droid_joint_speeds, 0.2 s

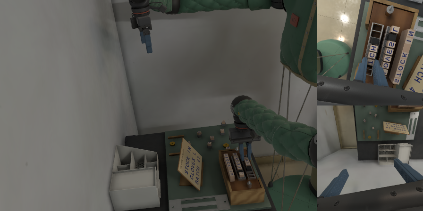R joints 85 38 -67 106 -89 110 -113, 745 -130 528, 0 0 -100, 0 100 0, 110. L joints 72 46 -111 133 55 -87 -8, 468 176 107, 4 22 -98, 98 -20 0, 15. Torso joints 787. Camera 904 1076 961, -12 -85 -51, -97 21 -13

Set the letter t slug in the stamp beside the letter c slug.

[0.00, 0.00, 0.00, 0.00, 0.00, 0.00, 0.00, 0.00, 0.00, 0.01, 0.00, 0.00, 0.01, -0.01, 0.00, 0.77, 0.000]
